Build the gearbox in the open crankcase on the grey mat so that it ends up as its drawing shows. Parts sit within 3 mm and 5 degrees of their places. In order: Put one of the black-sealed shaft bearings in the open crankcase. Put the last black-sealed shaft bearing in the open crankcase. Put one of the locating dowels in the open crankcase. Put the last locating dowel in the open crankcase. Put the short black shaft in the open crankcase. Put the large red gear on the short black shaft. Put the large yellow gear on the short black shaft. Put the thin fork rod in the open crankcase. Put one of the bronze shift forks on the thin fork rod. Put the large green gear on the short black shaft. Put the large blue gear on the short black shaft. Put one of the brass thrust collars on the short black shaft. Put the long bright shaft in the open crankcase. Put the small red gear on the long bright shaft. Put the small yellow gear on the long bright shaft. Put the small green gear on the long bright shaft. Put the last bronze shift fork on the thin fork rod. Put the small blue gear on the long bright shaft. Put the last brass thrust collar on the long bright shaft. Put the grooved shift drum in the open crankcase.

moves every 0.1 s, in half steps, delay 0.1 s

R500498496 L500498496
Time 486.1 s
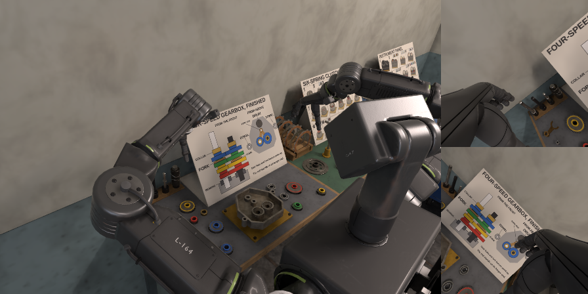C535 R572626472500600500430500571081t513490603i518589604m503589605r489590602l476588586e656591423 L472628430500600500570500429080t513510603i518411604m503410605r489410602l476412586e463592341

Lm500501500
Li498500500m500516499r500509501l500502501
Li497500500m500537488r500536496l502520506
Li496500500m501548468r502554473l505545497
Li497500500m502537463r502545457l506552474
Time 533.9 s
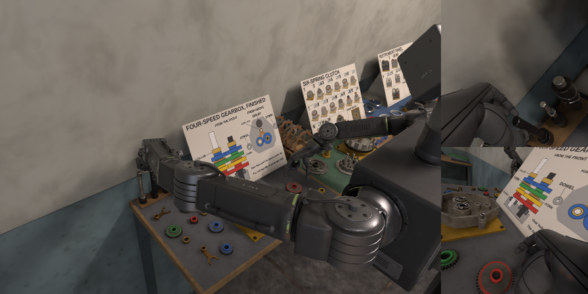C535 R577691482493590458402500517047t513498604i512580605m506537563r492534555l482533550e667624472 L446675460497600504550504413012t512479605i513443605m505464562r491466555l482467550e492611374

L502498498500504500500t500494500i500504501
hold
Lt500495500i500505500
Lt500495500i501507500
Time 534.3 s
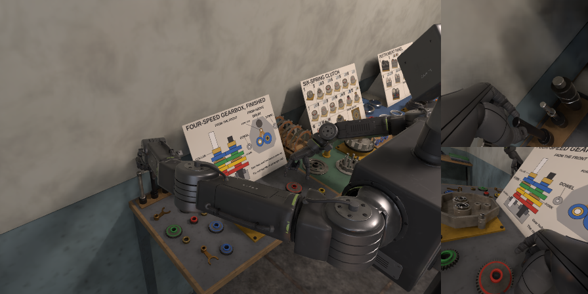C535 R577691482493590458402500517047t513498604i512580605m506537563r492534555l482533550e667624472 L446675460498600504548504412006t512474605i513446606m505464562r491466555l482467550e492611374

Lt500495500i501507500
Lt501496499i501505499
Lt501490497i502510496m500500498r500500498l500500499
Lt502485494i503515493m500500497l501500498
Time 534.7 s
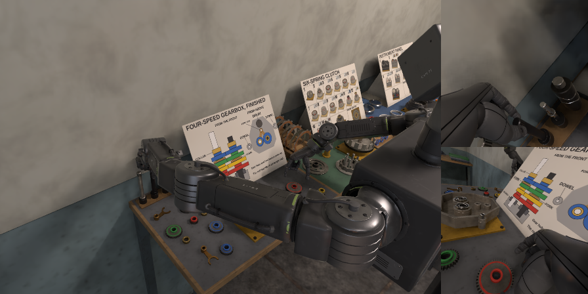C535 R577691482493590458402500517047t513498604i512580605m506537563r492534555l482533550e667624472 L446675460498600504548504412003t513473605i513449607m505464562r491466555l482467550e492611374

L502494496t501484494r500500497
L502474496t501483494i502516494m500500497l501499498e498482500
L507452495m500500497r500500498l501500498e491466493
L527442492t502485495i501515495r500500498e484448476
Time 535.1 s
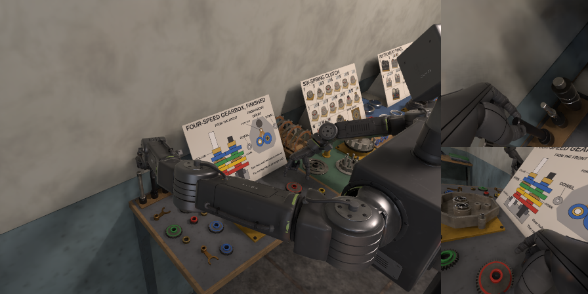C535 R577691482493590458402500517047t513498604i512580605m506537563r492534555l482533550e667624472 L446673460498600503548504412002t512471604i514450606m505463559r491466553l482467548e492610374

L556448485t502487496i502514496m500500497r500500498l500500498e477440462
L590460480t503485495i503515495r500500498l500500498e478436456
L613472474t503484494i503517493m500500498r500500498e484434460
L625478474500500498500t502483494m500500498r500499498l500500498
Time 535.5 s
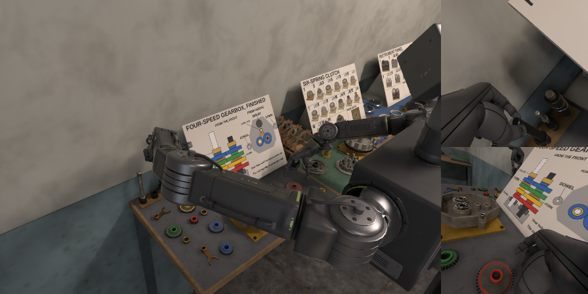C535 R577691482493590458402500517047t513498604i512580605m506537563r492534555l482533550e667624472 L454666459497600504548505412002t513471605i513450606m505463556r491466551l482467546e488600368

L629482472m500500498r500499498
L631480474i503515494m500499498l500499499
L631480474
L631480474r500499499l500499499
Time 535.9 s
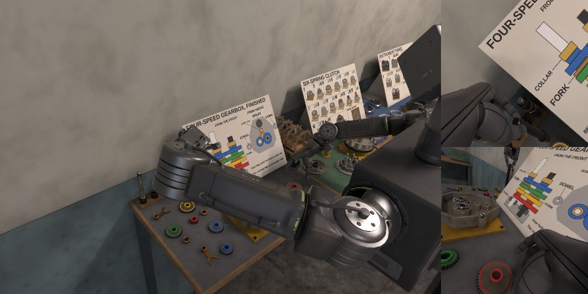C535 R577691482493590458402500517047t513498604i512580605m506537563r492534555l482533550e667624472 L478662454497600504548505413002t513471605i514450606m505463553r492466548l482466544e486591362

L631480474e505480507
L631482474e508484517
L631484474e514484527
L631488476e517492538
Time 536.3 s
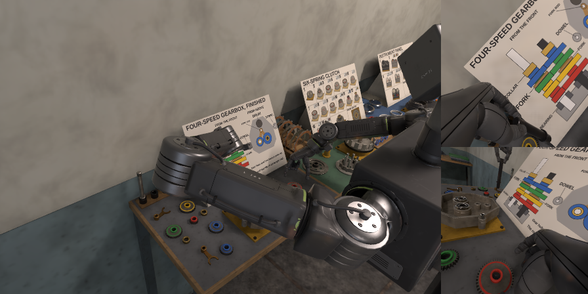C535 R577691482493590458402500517047t513498604i512580605m506537563r492534555l482533550e667624472 L501659450497600504548505413002t513471605i514450606m505462553r492465548l482466543e486588362

L631492476500498500500e520494546
L629496474e525496555
L629500474e532500563
L627504474498500498500e538500568
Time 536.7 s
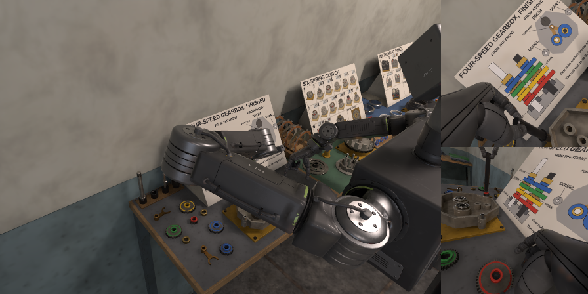C535 R577691482493590458402500517047t513498604i512580605m506537563r492534555l482533550e667624472 L523658446497600504549505413002t513471605i514450606m505462553r492465548l482466543e490586369

L623508475e553482577
L600506479e560470572
L574506483e555462557
L541502488500500500500e537472534
